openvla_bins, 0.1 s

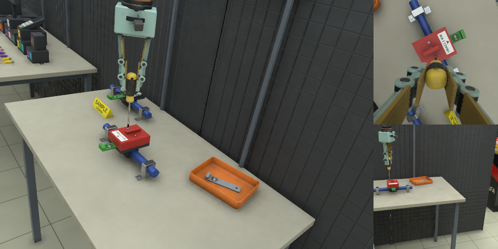R -184 -139 1001, -15 87 47, -98 -8 -17, 32. Base. Camera 651, 16 -87 -47

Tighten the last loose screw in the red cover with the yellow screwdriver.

128 128 128 133 100 113 33 128 128 128
